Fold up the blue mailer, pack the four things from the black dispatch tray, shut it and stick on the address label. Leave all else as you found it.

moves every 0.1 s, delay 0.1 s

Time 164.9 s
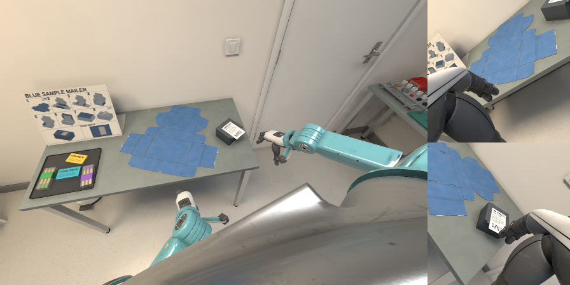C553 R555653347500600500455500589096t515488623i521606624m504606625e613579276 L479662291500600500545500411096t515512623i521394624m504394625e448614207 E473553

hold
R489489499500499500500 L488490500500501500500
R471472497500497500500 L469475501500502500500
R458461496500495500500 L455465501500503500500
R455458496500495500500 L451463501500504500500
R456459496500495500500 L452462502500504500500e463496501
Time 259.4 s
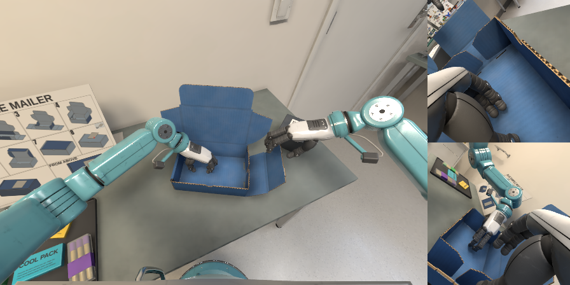C552 R550606318467594504407466511052t515514624i521581625m504581625e615583252 L488642325500600500400500500036t516480624i521429625m504429625e418593275 E500552

R544535497
R523540499500500502500
R497534502500500505500
R477523504501500508500
R466513505501500511500
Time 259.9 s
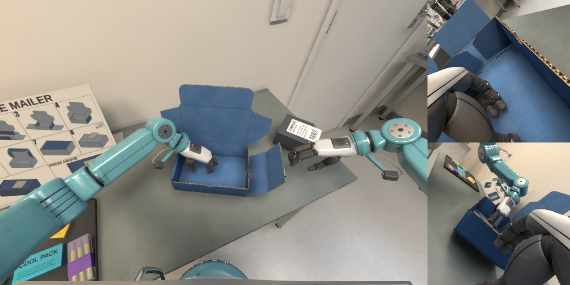C552 R565622316461592505409461511053t515513624i521581625m504581625e615587245 L488642325500600501400500500036t516480624i521429625m504429625e418593275 E500552

R463506505502500514500
R463503505502500516500e480519503 Lt499496500
R463502505502500517500e478519503
R463502505502500518500e474519503
R463502505502500515500
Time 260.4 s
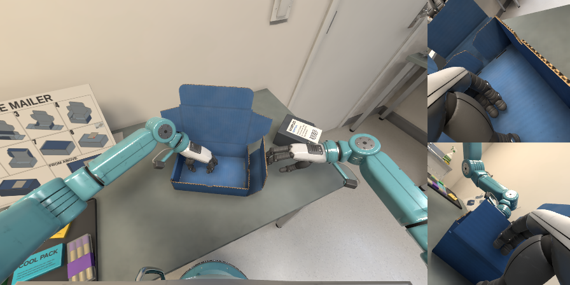C552 R544624318437577507423437509053t515513624i521581625m504581625e603598247 L488642325500600500400500500036t516480624i521429625m504429625e418592275 E500552

R463503506501500509500
R465503506500500500500
R469502507499500490500
R477503506498500482500
R485505504497500477500
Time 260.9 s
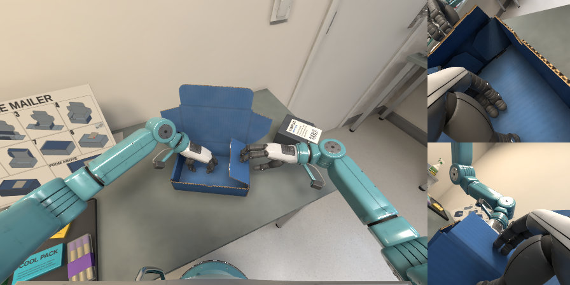C552 R526625321436576508424435509052t515513624i521581625m504580625e596600252 L488642325500600501400500500036t516480624i521429625m504429625e418593275 E500552

R490507502496500475500
R492508501497500474500
R493509502497500474500
R494509502497500475500
R495508502497501478500m501500500
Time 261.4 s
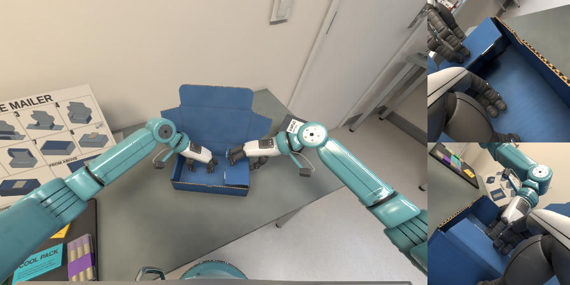C552 R523628321472596503405472511053t515513624i521581625m504581625e598594261 L488642325500600501400500500036t516480624i521429625m504429625e418593275 E500552

R497507502498501482500
R498505502498500488500
hold
Rm500500501
R500501501500500500500
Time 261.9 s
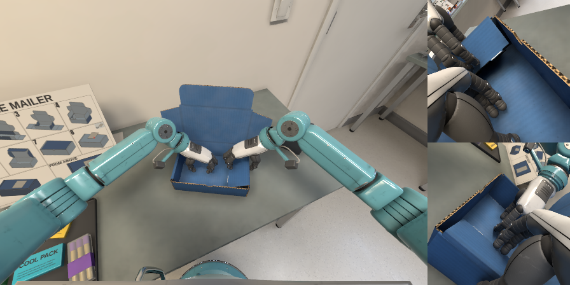C552 R522631321500600500401500512053t515513624i521581625m505581625e594591269 L489642325500600501400500500036t516480624i521429625m504429625e418593275 E500552

hold
Rm499500500
R500503502t500506500i500494500
R501507503t500511500i500489500
R501509504t500504500i500488500
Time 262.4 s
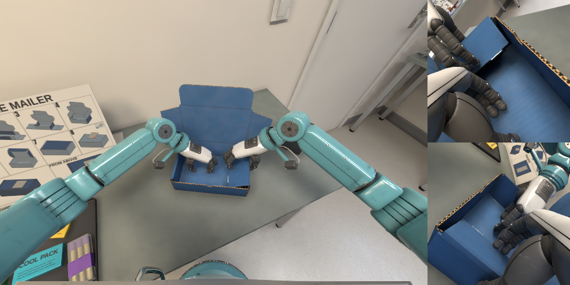C552 R523632321500600500401500512049t515515624i521577626m504582626e594591269 L488642325500600501400500500036t516480624i521429625m504429625e418593275 E500552

R502509505t500504499i500499499m500498499
R503508505t500506499i500501499m500497499
R504508505t500511498i500499499m500494499
R505508505t500508499i500496500
R506508505i499494500m500496500
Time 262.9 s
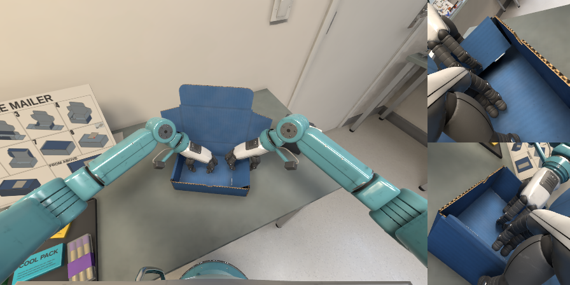C552 R524636323500600500401500512038t516522623i521574625m504576625e593592269 L488642325500600501400500500036t516480624i521429625m504429625e418593275 E500552

R506507505t500506499i499493499m500496500
R506507504t500506500i499493499m500496500
R507507504t500503500i500496499
R508507505
R507506505 Lt500497500i499500500
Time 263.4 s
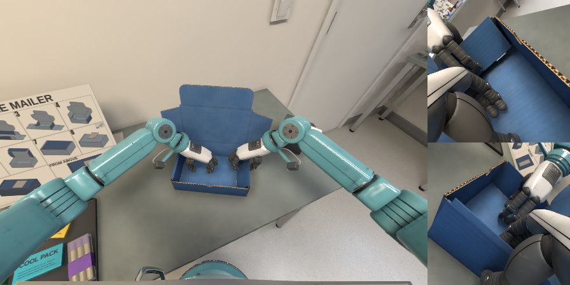C552 R527638325499600500401499512029t516528623i521572625m504573625e594592268 L489642325500600501400500500036t516480624i521429625m504429625e418593275 E500552

Lm500499500
R500501501500500500500t500501500i499495500 L500501501500500500500
Rt500502500i499494500m500498500
R501501501t500505499i500492499m500496499
Rt500507499i500493499m500496500 Li501500500
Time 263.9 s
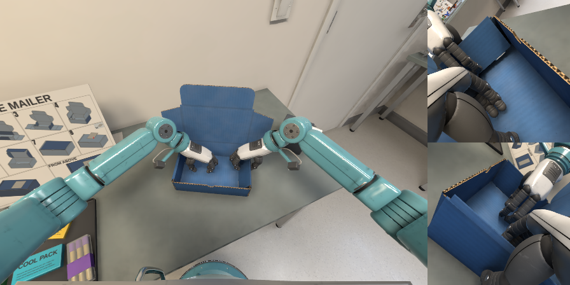C552 R527639324499600500401499511028t516528623i521570625m504572625e594592267 L489642324499600500400499500034t516478624i520429625m504428625e418592274 E500552

Rt500508498i500492498m500496499
Rt500509498i500491498m500496500
Rt500511497i500491498m500496499
Rt501511497i500490498m500496499 L499506500t500501500i500499500
Rt501513497i499490498m500496499 L497512499t499502500
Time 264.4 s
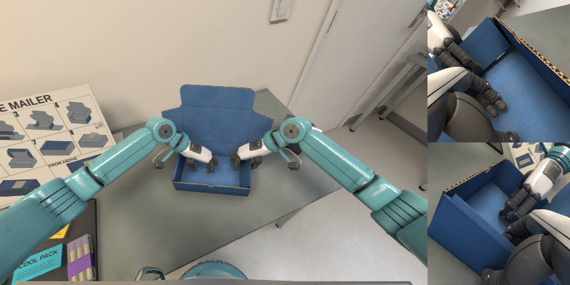C552 R527639325499600500401499512023t516530623i521567625m504568625e594592268 L489642325500600501400500500034t516477624i521429625m504428625e418592274 E500552

Rt501514496i499489497m500495499 L497514498499500500500i500498500
Rt501515496i499488497 Li500498501
Rt502516495i500487497m501494499
Rt502517494i500487496 Lm501499501
Rt502519494i500487496m500494498 L496514498t498502501i500497501
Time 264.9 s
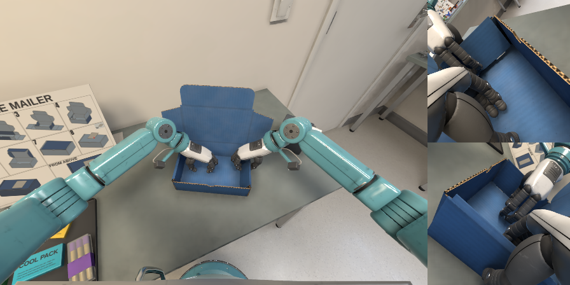C552 R528639325499600500401499512019t515531623i521565625m504566625e594592268 L489642325500600500400500500035t516478624i521430625m504428625e418593275 E500552

Rt502520493i499486495 Li499496501
hold
Lt498503501i499496501
R500501502
R503502503500500499500 Li500495501m499499500
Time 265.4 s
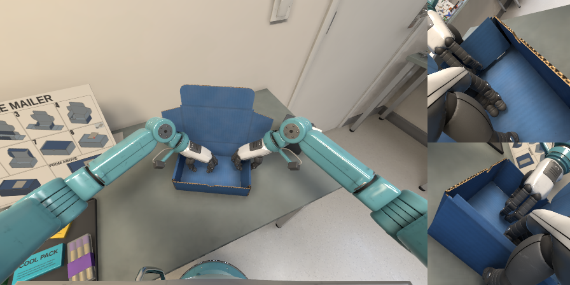C552 R528639325499600500401499512017t515532623i521564625m504565624e594592268 L488642325500600500400500500034t515478624i521429625m505428625e418593275 E500552

Lt498504501
hold
Ri499485495m501494498 Li500495501
Lt498505501
Li501494501
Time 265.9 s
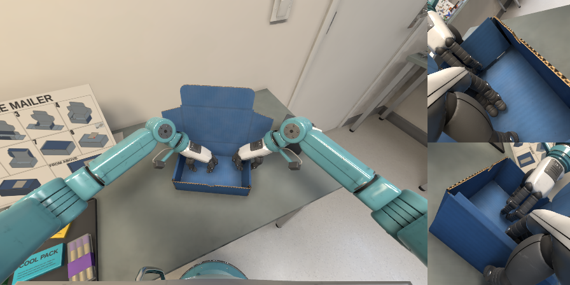C552 R528639325500600500401500511015t516535622i521564625m504565624e594592268 L488642325500600500400500500034t515477624i521429625m504427625e418593275 E500552

Lt498506501
Lm501500500
hold
Lt498507501i501493501
hold
Lt497507501
R501501502 Lt497508501
R502506502505501503500 Li500492501
R502513501511501507500
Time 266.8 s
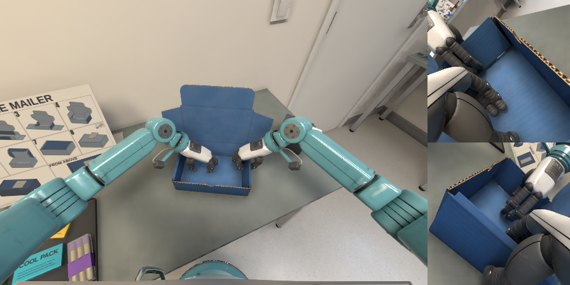C552 R528639325500600500401500511014t516535622i520563625m504564624e594592268 L488642325500600500400500500034t516477624i521429625m505427625e418593275 E500552

R503514499518502508500 Lt497509501
R502512498522503507500t502516495i500490497 Lt497509501
R500510498523503506500 Lt497509501
R499509498522503505500 Lt497509501i501491501
R499508498520503503500
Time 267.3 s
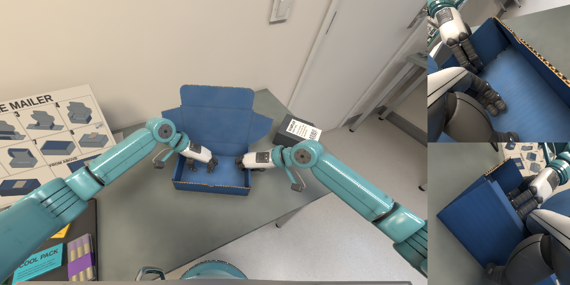C552 R529642325488594532402484513006t515538621i520558623m505560623e601596253 L488642325500600500400500500035t515478624i521429625m505427625e418593275 E500552

R498508499516503500500 Lt497509501
R498508499514503498500t503513495 Lt497510501
R497509498515502497500t501515495i500490497m500496499
R497510498515502497500
R497511498514502497500m500495499
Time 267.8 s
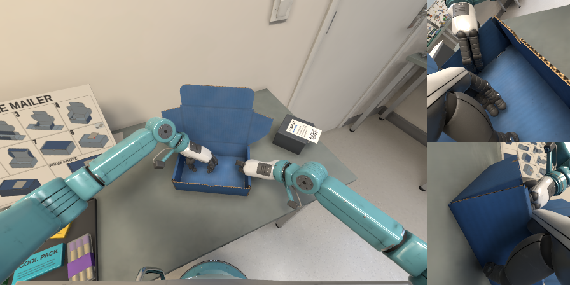C552 R529641326490580559403478512006t518538622i521557624m505561623e602600241 L488642325500600500400500500036t515478624i521428625m505427625e418593275 E500552

R497512498511501497500t499517494i499490496 Lt497510501
Rt499518493i499489496m500494499 Li500492501
Rt499519493m500494498
Lt497510501
R498514498t499517494i498491496m500495498
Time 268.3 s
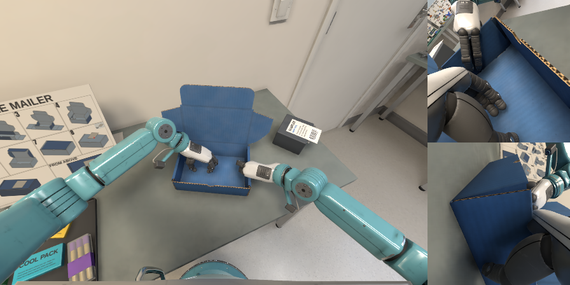C552 R529641326490577564404477512006t519537623i522556624m505559624e602600240 L488642325500600500400500500036t515478624i521427625m505427625e418593275 E500552

R498514498507501496500t499507497i499496498m500498499 Lt497511501
Rt500500499i500501500m500501500
Rt500499500i501501500
Rt500499500i501502500m500502500
Rt500499500i500503500m500503500
Rt500498499i500506500m500505500
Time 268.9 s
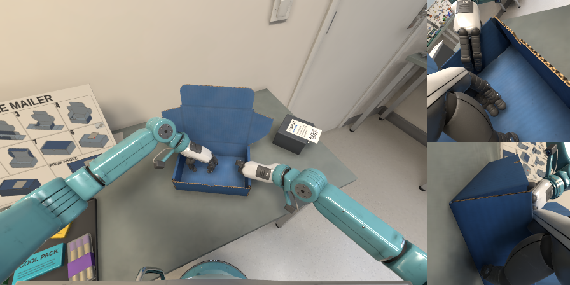C552 R529641326491575565403478513012t518532624i522557624m504561624e601601238 L489642325500600500400500500036t515478624i521427625m505427625e418593275 E500552

Rt499490500i500512501m500511501 Lt498512501
Rt498484500i500515501m500512501 Li501493501
Rt497486501i499512501
Rt498493501
Rt499499500
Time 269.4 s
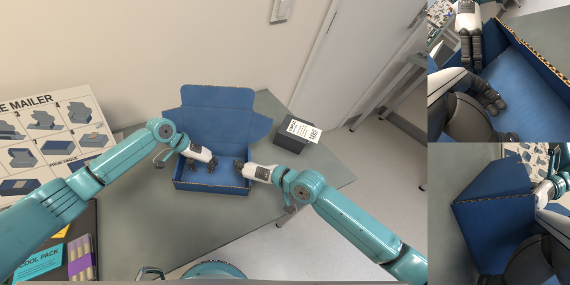C552 R529641326492575566403478513041t516518624i522574625m504574625e601602238 L489642325500600500400500500036t515478624i521427625m505427625e418593275 E500552

R501512498503499498500i500501500 L496513499
R502493499498498497500 L497494499
R504468501490497496500 L499469500t498512500i500494501
R506445500483497498500 L501446501t500500499i500501500
R510442494474498499500 L499440500500500499500t502492499i499506499
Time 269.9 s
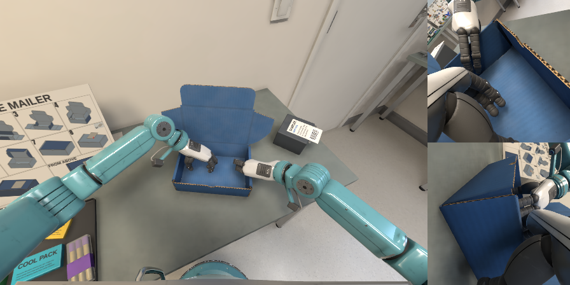C552 R530632324493582556402483513042t516518624i521575625m504575626e604597244 L488633324500600500400500500050t513489625i522421626m505427625e416589276 E500552

R522456486470504499500 L482453499500497499500t502491500
R537472481470512499500 L461470498500493500500t501493500i500504499
R545485477473517498500e523480494 L447485496499491500500
R546490478476518498500e522481488 L442494495499491500500
R532495486484513498500 L440499496499490500500t500499500
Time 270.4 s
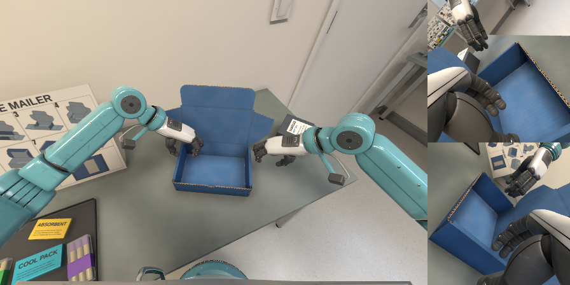C552 R544615315498599514405493532042t515518624i521575625m504575626e612587251 L474615323500600500400500492038t515480625i521427625m505427625e403584274 E500552

R514499494493506499500 L440499496500490500500
L450500497500492500500
R500501500499500500500 L464500498500494501500
L481500499
L494500499499499500500
